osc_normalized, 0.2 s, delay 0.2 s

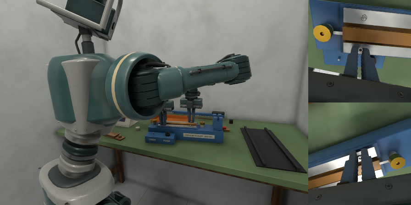R 490 -129 91, 0 1 -100, 29 -96 0, 8. L 373 -27 91, 0 0 -100, 29 -96 0, 8. Base. Camera -244 -515 391, 73 64 -23, 65 -76 -6

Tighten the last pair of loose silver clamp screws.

[-0.002, -0.006, 0.000, -0.009, 0.006, -0.351, 0.91, 0.003, 0.009, 0.000, 0.002, 0.011, -0.355, 0.91, 0.000, 0.000, 0.000]
